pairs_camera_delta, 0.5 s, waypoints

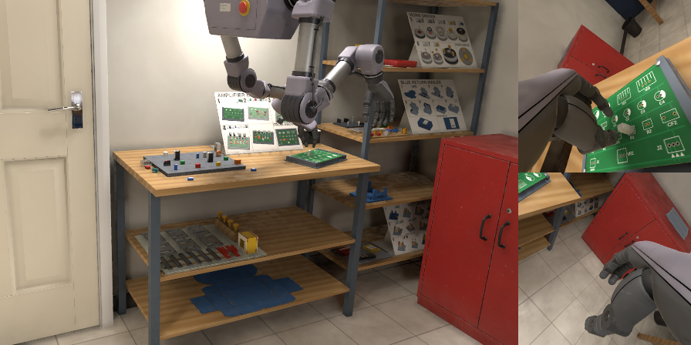R 386 -180 1749, -17 98 9, 68 5 73, 60, tips 15 9 125, 24 84 126, 5 84 125, -14 85 122, -36 84 110. L 228 -127 2291, 20 86 46, -91 -1 42, 10, tips 15 -29 125, 22 -64 126, 5 -44 74, -11 -40 66, -27 -38 59. Base. Camera 564, 6 -96 -27

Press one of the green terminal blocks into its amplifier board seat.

R: position x=+0 y=+0 z=+1 rotation rx=+0.1 ry=+0.0 rz=+0.0 grip=+1 thumb thumb_x=+0 thumb_y=+0 thumb_z=+0 index index_x=+0 index_y=+0 index_z=+0 middle middle_x=+0 middle_y=-1 middle_z=+0 ring ring_x=+0 ring_y=+1 ring_z=+0 little little_x=+0 little_y=+0 little_z=+0 | L: position x=-58 y=-23 z=-10 rotation rx=-0.9 ry=-0.2 rz=+2.3 grip=+1 thumb thumb_x=+0 thumb_y=+0 thumb_z=+0 index index_x=+0 index_y=+0 index_z=+0 middle middle_x=+0 middle_y=+0 middle_z=+0 ring ring_x=+0 ring_y=+0 ring_z=+0 little little_x=+0 little_y=+0 little_z=+0 | base forward=+0 left=+0 turn_left=+0.0
